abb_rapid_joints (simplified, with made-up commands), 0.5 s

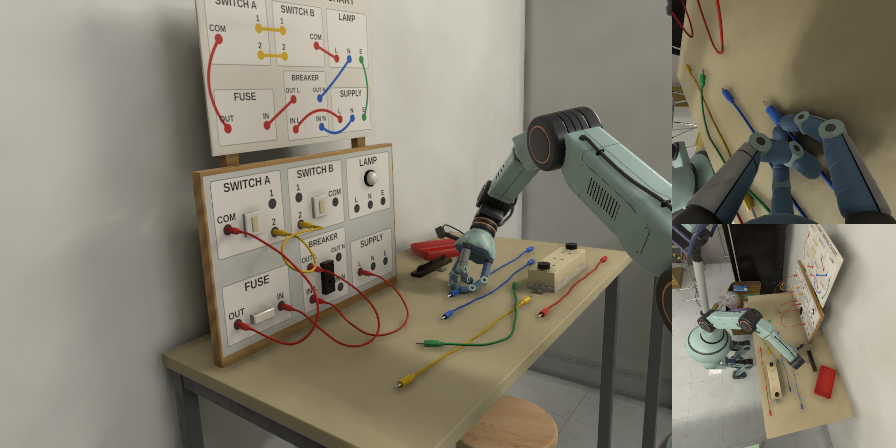R joints 40 43 71 41 90 37, 468 -216 9, 2 70 -71, 0 -71 -70, 13, tips 0 29 102, 7 0 142, -7 -1 141. Torso joints 92. Base. Camera -84 804 425, 65 -73 -21, -75 -66 -6
MoveAbsJ [39.6,43.2,70.8,40.8,90.4,36.8], v10, fine, tool0;
g_MoveTo 13.0;
Set_thumb [0.0,28.7,101.5];
Set_index [7.5,0.1,141.7];
Set_middle [-7.3,-1.1,141.3];
Set_torso [92.5];
Set_base [0.0,0.0,0.0];

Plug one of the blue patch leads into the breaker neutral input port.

MoveAbsJ [39.9,41.7,72.0,41.3,90.0,37.2], v20, fine, tool0;
g_MoveTo 10.5;
Set_thumb [0.0,28.6,101.6];
Set_index [-6.0,-2.1,134.2];
Set_middle [6.1,-1.1,133.9];
